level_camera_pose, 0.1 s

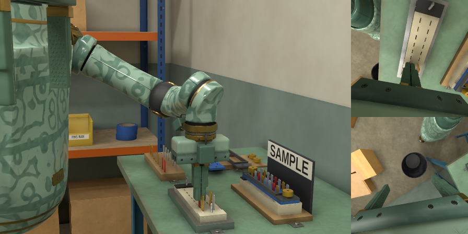R -131 46 419, 0 100 0, 14 0 99, 110. L 52 328 892, 0 100 0, 97 0 26, 1. Base. Camera 384, 0 18 98, 100 -1 0
R467511355500600500514500599110 L513582473500600500597500526001 B500500500

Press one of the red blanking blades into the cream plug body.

R468512355500600500514500599110 L513584473500600500596500526000
